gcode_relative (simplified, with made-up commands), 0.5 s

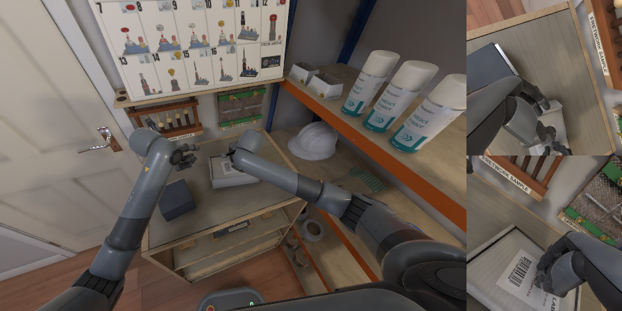R 609 -75 96, -3 3 -100, 99 14 -3, 8, tips 17 35 123, 25 59 125, 6 60 124, -13 40 67. L 590 88 189, 56 -72 -41, 3 -47 88, 30, tips 16 -24 123, 26 -70 125, 6 -70 125, -13 -40 67. Base. Head -7 47. Camera 130 -10 653, 68 -8 -73, -12 -99 0

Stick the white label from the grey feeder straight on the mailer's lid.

T1 G91 G1 X-1.8 Y27.2 Z-12.3 A0.0 B0.0 C0.0 S8.6
T1 M100 (thumb) -1.1 0.1 -0.1
T2 G91 G1 X0.0 Y0.0 Z0.0 A0.0 B0.0 C0.0 S29.9
